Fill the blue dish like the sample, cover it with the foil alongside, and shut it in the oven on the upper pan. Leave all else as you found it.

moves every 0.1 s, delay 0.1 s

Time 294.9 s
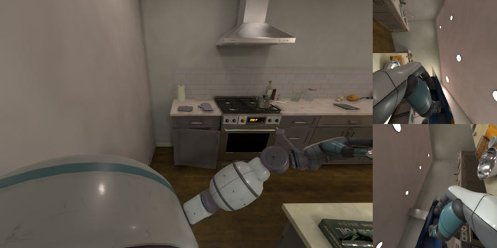C526 R652552260465450579591501542020t520530652i522586654m509554591e571657166 L624554324537450421409498459022t520471653i522412655m509446591e490651339 E566526

B502505501
B502505500
B502504500
B503504501
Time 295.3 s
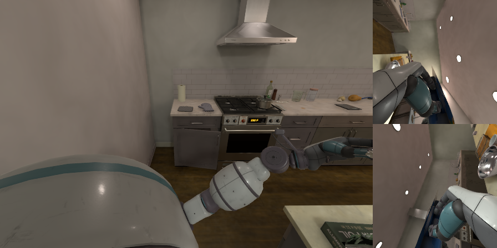C526 R652552260465450579591502542020t520530652i522586654m509554591e571657166 L624554324537450421409498459022t520471653i522412655m509446591e490651339 E566526

B503504501
B502504501
B502504501
B502504501
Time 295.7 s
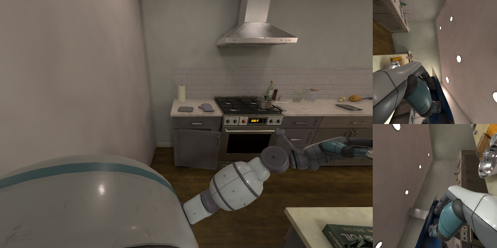C526 R652552260465450579591502542020t520530652i522586654m509554591e571657166 L624554324537450421409498459022t520471653i522412655m509446591e490651339 E566526

B502504500
B501503500
B501503501
B502503501
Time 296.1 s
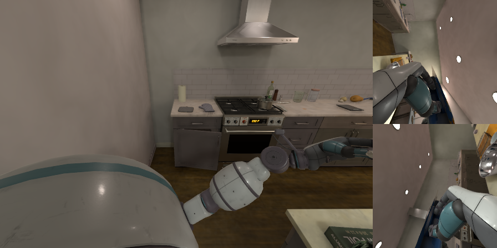C526 R652552260465450579591502542020t520530652i522586654m509554591e571657166 L624554324537450421409498459022t520471653i522412655m509446591e490651339 E566526

hold
B501502500
B501502500
hold
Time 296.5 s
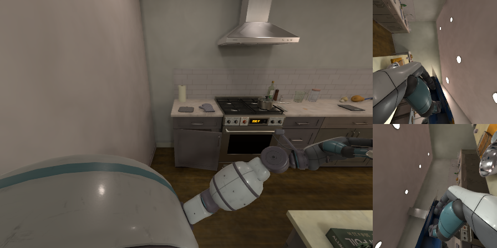C526 R652552260465450579591502542020t520530652i522586654m509554591e571657166 L624554324537450421409498459022t520471653i522412655m509446591e490651339 E566526

B500501501
hold
B500501500
hold
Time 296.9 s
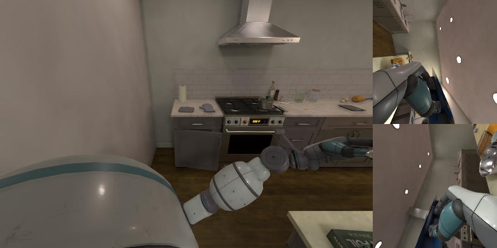C526 R652552260465450579591502542020t520530652i522586654m509554591e571657166 L624554324537450421409498459022t520471653i522412655m509446591e490651339 E566526

B502503500
B503505501
B503506501
B502505501
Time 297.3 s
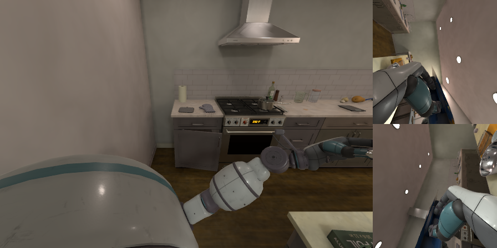C525 R652552260465450579591501542020t520530652i522586654m509554591e571657167 L624554324537450421409498459022t520471653i522412655m509446591e490651340 E566526

hold
hold
B501501500
B502502501
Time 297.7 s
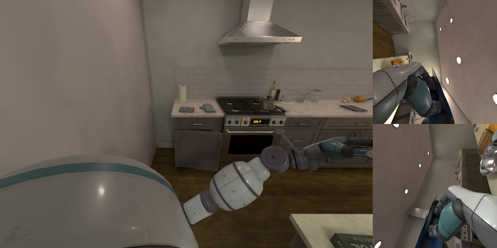C526 R652552260465450579591502542020t520530652i522586654m509554591e571657166 L624554324537450422409498459022t520471653i522412655m509446591e490651339 E566526

B502503501
B502505501
B503506501
B504506501
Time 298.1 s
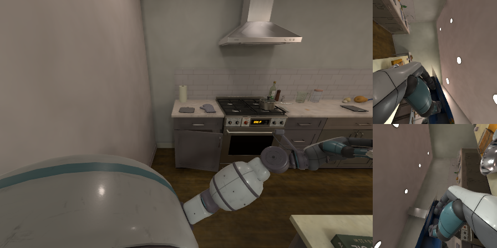C526 R652552260465450579591502542020t520530652i522586654m509554591e571657166 L624554324537450421409498459022t520471653i522412655m509446591e490651339 E566526

B504507501
B504508501
B504508501
B504508502
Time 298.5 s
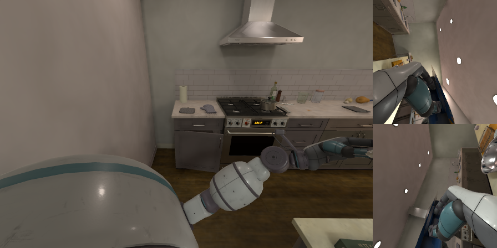C525 R652552260465450579591502542020t520530652i522586654m509554591e571657167 L624554324537450421409498459022t520471653i522412655m509446591e490651339 E566526

B504509502
B505510502
B505510502
B505510502
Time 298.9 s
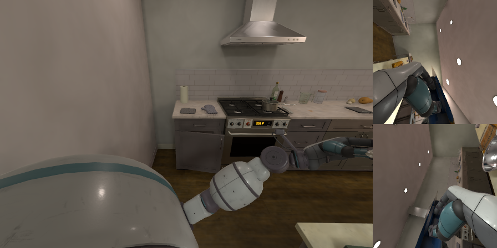C526 R652552260465450579591501542020t520530652i522586654m509554591e571657167 L624554324537450421409498459022t520471653i522412655m509446591e490651339 E566526

B505510502
B505510501
B505509501
B505509502
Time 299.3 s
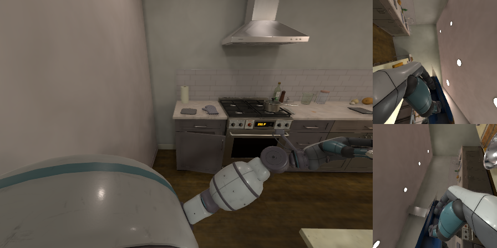C526 R652552260465450579591502542020t520530652i522586654m509554591e571657166 L624554324537450421409498459022t520471653i522412655m509446591e490651339 E566526

B505509502
B505509502
B504508501
B504508501
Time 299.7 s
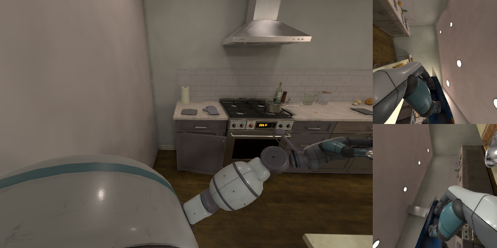C526 R652552260465450579591502542020t520530652i522586654m509554591e571657166 L624554324537450421409498459022t520471653i522412655m509446591e490651339 E566526

B504507501
B503506502
B503505501
B502505501
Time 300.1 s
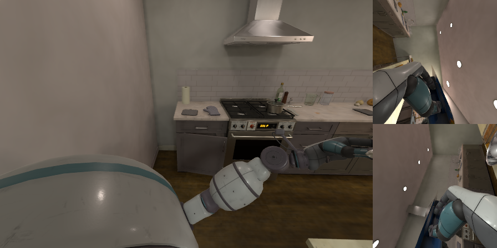C526 R652552260465450579591502542020t520530652i522586654m509554591e571657166 L624554324537450421409498459022t520471653i522412655m509446591e490651339 E566526

B502504501
B502503501
hold
hold
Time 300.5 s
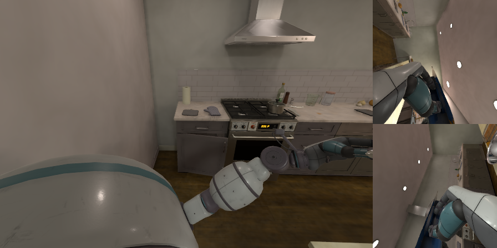C526 R652552260465450579591501542021t520529653i522587655m509554591e571657166 L624554324537450421409498459022t520471653i522412655m509446591e490651339 E566526

B500501500
hold
hold
B500501500
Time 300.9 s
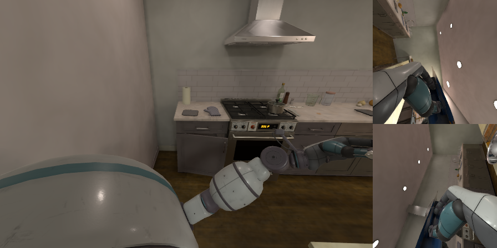C525 R652552260465450579591501542021t520529653i522587655m509554591e571657167 L624554324537450421409498459022t520471653i522412655m509446591e490651339 E566526

B501502500
hold
B501502500
B501502501
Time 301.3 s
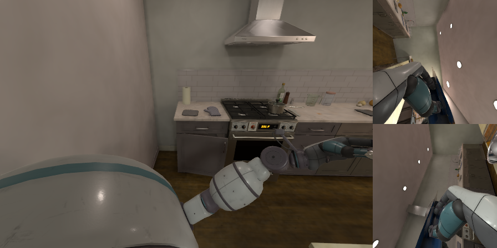C526 R652552260465450579591501542021t520529653i522587655m509554591e571657166 L624554324537450421409498459022t520471653i522412655m509446591e490651339 E566526

B502503501
B502503501
B502503500
B501503500
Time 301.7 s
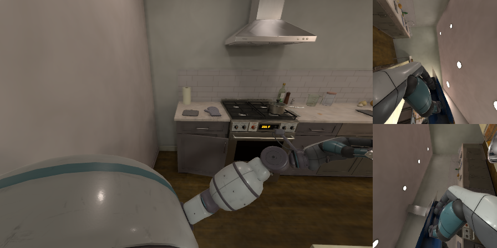C526 R652552260465450579591501542021t520529653i522587655m509554591e571657166 L624554324537450421409498459022t520471653i522412655m509446591e490651339 E566526

B502504501
B502504501
B502504501
B502504501
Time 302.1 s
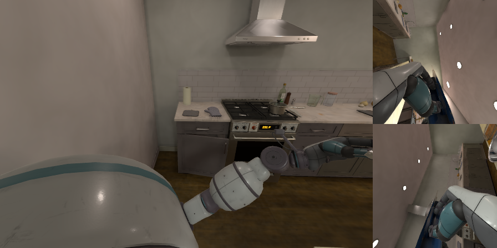C526 R652552260465450579591501542021t520529653i522587655m509554591e571657167 L624554324537450421409498459022t520471653i522412655m509446591e490651339 E566526

B502505501
B503505501
B503505500
B503504501
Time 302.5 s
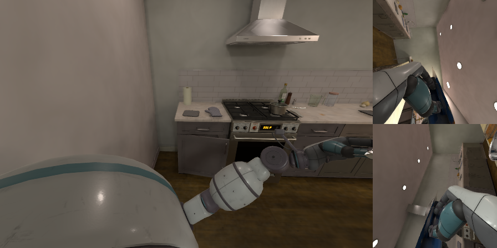C526 R652552260465450579591501542021t520529653i522587655m509554591e571657166 L624554324537450421409498459022t520471653i522412655m509446591e490651339 E566526

B502505501
B502505501
B502505501
B503505501
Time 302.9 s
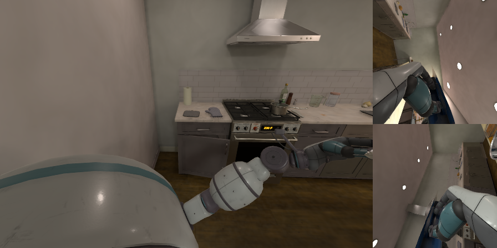C526 R652552260465450579591501542021t520529653i522587655m509554591e571657167 L624554324537450421409498459022t520471653i522412655m509446591e490651339 E566526

B503505501
B503505501
B502505501
B502505501
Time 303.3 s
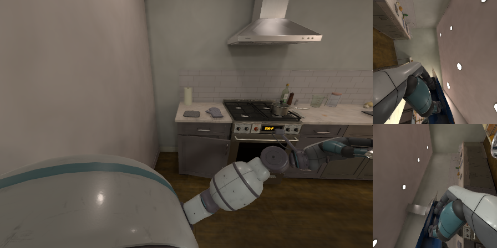C526 R652552260465450579591502542021t520529653i522587655m509554591e571657166 L624554324537450421409498459022t520471653i522412655m509446591e490651339 E566526

B502505500
B503505501
B503504501
B502504501
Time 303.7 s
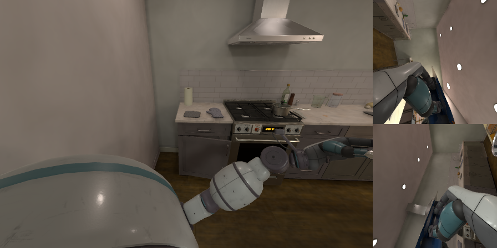C526 R652552260465450579591501542021t520529653i522587655m509554591e571657166 L624554324537450421409498459022t520471653i522412655m509446591e491651339 E566526

B502504500
B502504501
B502504501
B502503501
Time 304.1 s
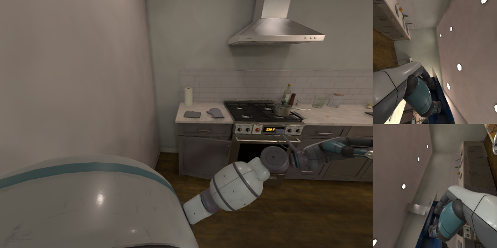C526 R652552260465450579591501542021t520529653i522587655m509554591e571657166 L624554324537450421409498459022t520471653i522412655m509446591e490651339 E566526

B502503500
B501503500
B501503500
B501502501
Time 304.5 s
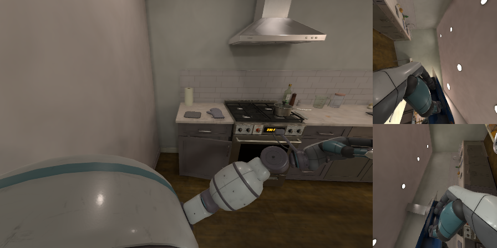C526 R652552260465450579591502542021t520529653i522587655m509554591e571657166 L624554324537450421409498459022t520471653i522412655m509446591e490651339 E566526

B501502501
B501502500
hold
B501501500
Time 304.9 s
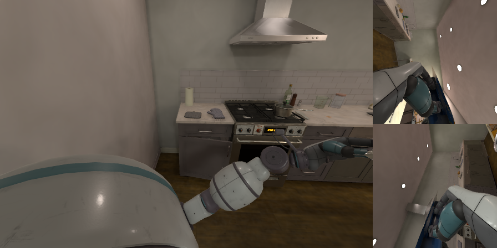C526 R652552260465450579591501542021t520529653i522587655m509554591e571657166 L624554324537450421409498459022t520471653i522412655m509446591e490651339 E566526

hold
hold
B500501500
B501503501
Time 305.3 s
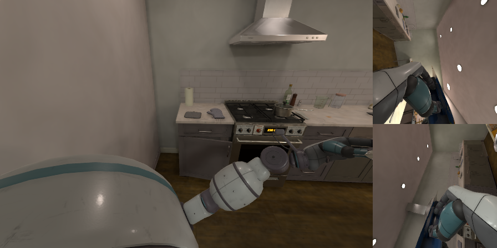C526 R652552260465450579591501542021t520529653i522587655m509554591e571657166 L624554324537450421409498459022t520471653i522412655m509446591e490651339 E566526

B503505501
B503505501
hold
hold
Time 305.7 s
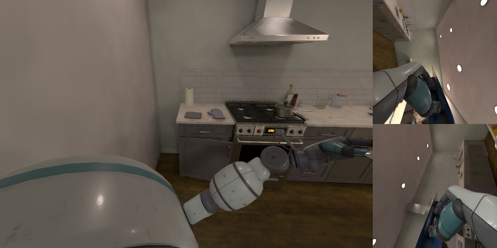C526 R652552260465450579591502542021t520529653i522587655m509554591e571657166 L624554324537450422409498459022t520471653i522412655m509446591e490651338 E566526

B500501500
B501502500
B502503501
B502504501
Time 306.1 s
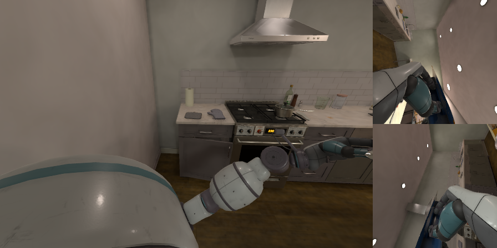C525 R652552260464450579591501542021t520529653i522587655m509554591e571657167 L624554324537450421409498459022t520471653i522412655m509446591e491651340 E566526

B503506501
B503506501
B504507501
B504507501
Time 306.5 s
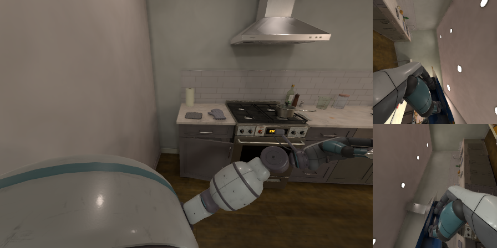C526 R652552260465450579591501542021t520529653i522587655m509554591e571657166 L624554324537450421409498459022t520471653i522412655m509446591e490651339 E566526

B504508502
B504508502
B504509502
B505509501
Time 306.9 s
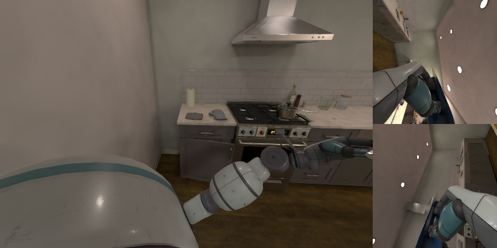C526 R652552260465450579591502542021t520529653i522587655m509554591e571657166 L624554324537450421409498459022t520471653i522412655m509446591e490651338 E566526

B505510502
B505510502
B505510502
B505510501
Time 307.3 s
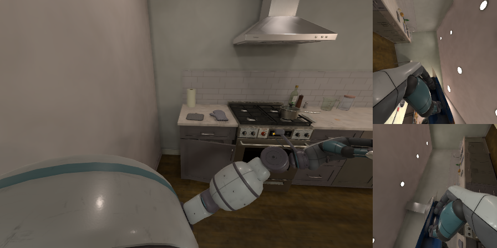C526 R652552260465450579591502542021t520529653i522587655m509554591e571657166 L624554324537450421409498459022t520471653i522412655m509446591e490651338 E566526

B505510502
B505509502
B505509502
B505509501
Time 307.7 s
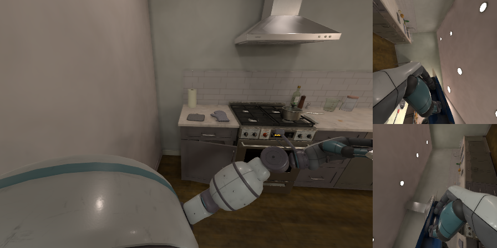C526 R652552260465450579591501542021t520529653i522587655m509554591e571657166 L624554324537450421409498459022t520471653i522412655m509446591e490651338 E566526

B505509501
B504508501
B503507502
B503506502
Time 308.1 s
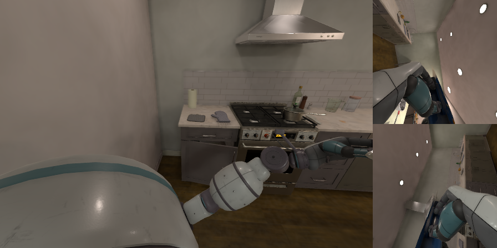C526 R652552260465450579591502542021t520529653i522587655m509554591e571657166 L624554324537450421409498459022t520471653i522412655m509446591e490651338 E566526

B503506501
B503505500
B502504501
B502503501
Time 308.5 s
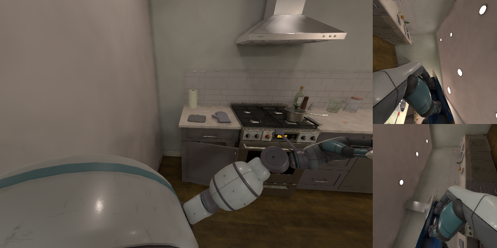C526 R652552260465450579591501542021t520529653i522587655m509554591e571657166 L624554324537450421409498459022t520471653i522412655m509446591e490651339 E566526

B501502501
B501501500
hold
hold
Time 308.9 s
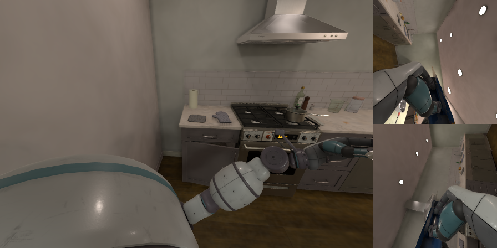C526 R652552260465450579591501542021t520529653i522587655m509554591e571657166 L624554324537450421409498459022t520471653i522412655m509446591e490651339 E566526

B500501500
hold
B501502500
hold
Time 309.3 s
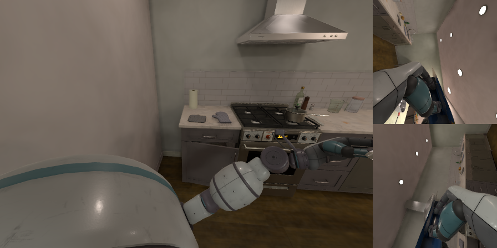C526 R652552260465450579591501542021t520529653i522587655m509554591e571657166 L624554324537450421409498459022t520471653i522412655m509446591e490651339 E566526

B501502501
B501502501
B501503500
B501503500
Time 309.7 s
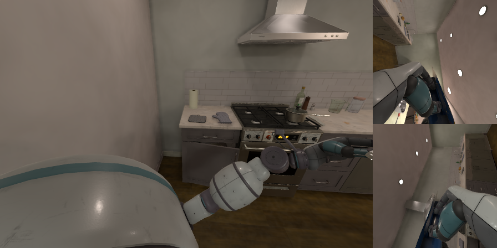C526 R652552260465450579591501542021t520529653i522587655m509554591e571657166 L624554324537450421409498459022t520471653i522412655m509446591e490651339 E566526

B502503501
B502503501
B502504501
B502504500
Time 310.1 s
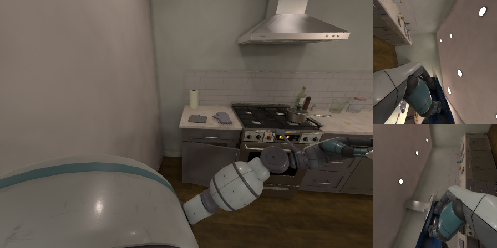C526 R652552260465450579591501542021t520529653i522587655m509554591e571657166 L624554324537450421409498459022t520471653i522412655m509446591e490651339 E566526

B502504500
B502504501
B502504501
B502505501
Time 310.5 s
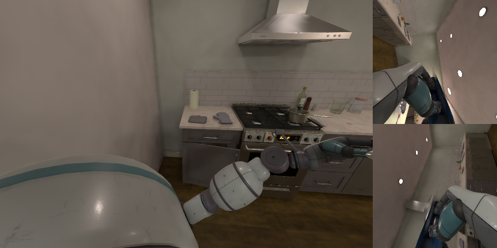C526 R652552260465450579591501542021t520529653i522587655m509554591e571657166 L624554324537450421409498459022t520471653i522412655m509446591e490651339 E566526

B503505501
B503505501
B503505501
B502505501
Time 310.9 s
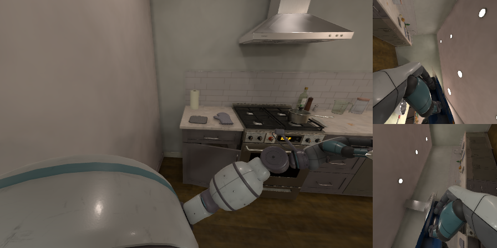C526 R652552260465450579591501542021t520529653i522587655m509554591e571657166 L624554324537450421409498459022t520471653i522412655m509446591e490651339 E566526

B502505501
B502505501
B503505501
B503505501
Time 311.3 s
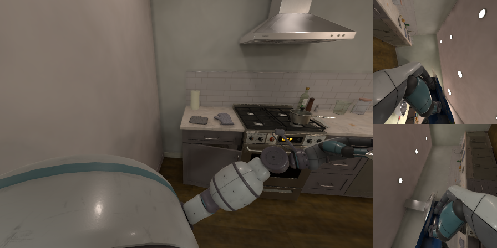C526 R652552260465450579591501542021t520529653i522587655m509554591e571657166 L624554324537450421409498459022t520471653i522412655m509446591e490651339 E566526

B503505501
B503505501
B502505501
B502504500
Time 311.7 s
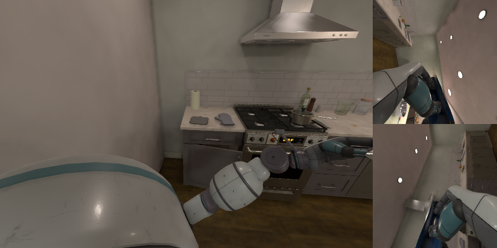C526 R652552260465450579591501542021t520529653i522587655m509554591e571657166 L624554324537450421409498459022t520471653i522412655m509446591e490651339 E566526

B502504500
B502504501
B502504501
B502504501
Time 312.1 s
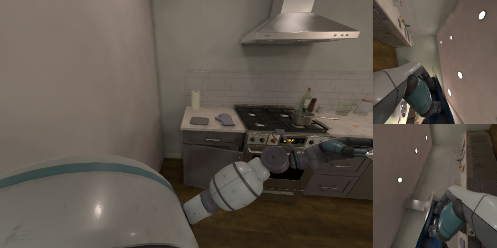C526 R652552260465450579591501542021t520529653i522587655m509554591e571657166 L624554324537450421409498459022t520471653i522412655m509446591e490651339 E566526

B502504501
B502504501
B502503500
B502503500
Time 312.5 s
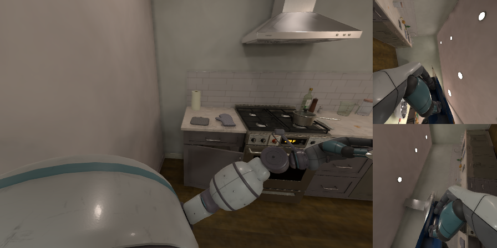C526 R652552260465450579591501542021t520529653i522587655m509554591e571657166 L624554324537450421409498459022t520471653i522412655m509446591e490651339 E566526

B502503501
hold
B501502500
hold
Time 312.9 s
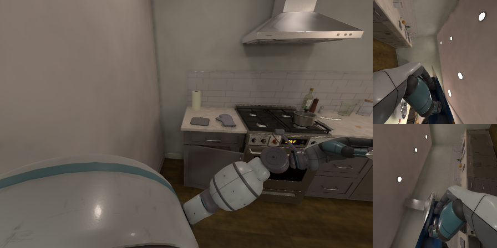C526 R652552260465450579591502542021t520529653i522587655m509554591e571657166 L624554324537450421409498459022t520471653i522412655m509446591e490651339 E566526

B501502500
hold
hold
hold
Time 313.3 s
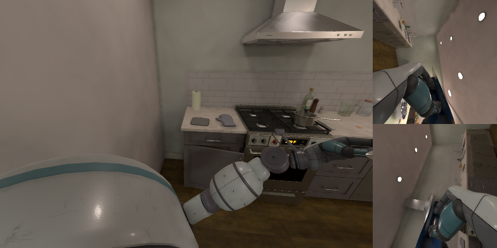C526 R652552260465450579591501542021t520529653i522587655m509554591e571657166 L624554324537450421409498459022t520471653i522412655m509446591e490651339 E566526

hold
B500501500
hold
B501502501
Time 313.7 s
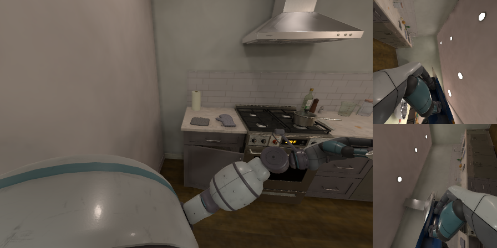C525 R652552260465450579591501542021t520529653i522587655m509554591e571657167 L624554324537450421409498459022t520471653i522412655m509446591e490651339 E566526

B501502501
B502503501
B502503500
B502503500
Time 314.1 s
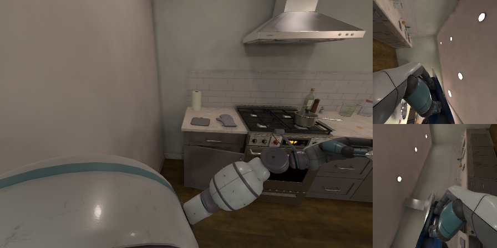C526 R652552260465450579591501542021t520529653i522587655m509554591e571657166 L624554324537450421409498459022t520471653i522412655m509446591e490651339 E566526

B502504500
B502505501
B502505501
B503505501
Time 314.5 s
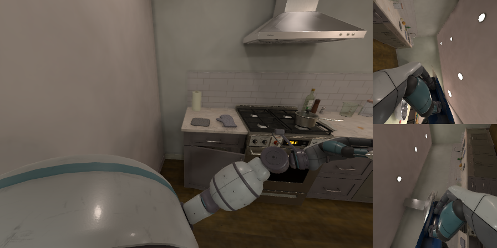C526 R652552260465450579591501542021t520529653i522587655m509554591e571657166 L624554324537450421409498459022t520471653i522412655m509446591e490651339 E566526

B503506501
B504507502
B504507502
B504508501
